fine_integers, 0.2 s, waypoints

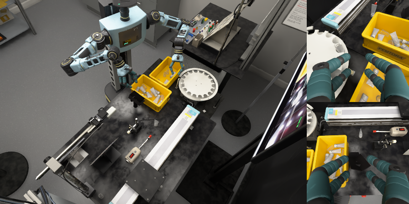R 468 -230 1065, 55 15 -82, 26 -97 0, 36, tips 19 -26 131, 19 26 131, -19 26 131, -19 -26 131. L 499 138 954, 52 -46 -72, -70 -71 -5, 29, tips 19 23 131, 19 -23 131, -19 -23 131, -19 22 131. Base. Camera 1145 -636 2110, -39 35 -85, 60 80 5
46763,-22998,106498,-28993,-3865,-9134,3578,1857,-2637,13107,1857,2561,13071,-1857,2558,13071,-1857,-2560,13070,49860,13842,95401,24982,-10533,10378,2937,1857,2252,13150,1857,-2305,13146,-1857,-2254,13136,-1857,2238,13110,0,0,0

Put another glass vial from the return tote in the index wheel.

46772,-23012,106495,-28995,-3858,-9136,3603,1857,-2656,13111,1857,2582,13056,-1857,2582,13056,-1857,-2584,13055,45971,14012,93753,23063,-13160,9210,2893,1857,2252,13147,1857,-2308,13142,-1857,-2258,13131,-1857,2220,13104,3,1,0
